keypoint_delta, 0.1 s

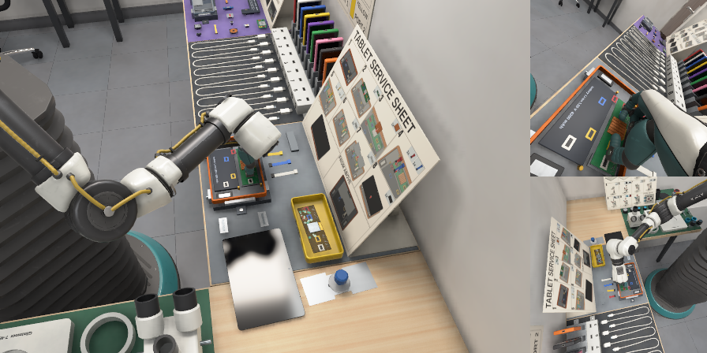R -58 760 674, 0 100 0, -19 0 98, 15, tips 18 26 107, 18 66 108, 6 45 64, -10 41 57, -22 41 52. Base. Camera 1541, -1 77 64, 100 2 0

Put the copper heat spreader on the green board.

R502501502498500514503500485t499503499i501495498m500500500r500500500l500500500 B500500500
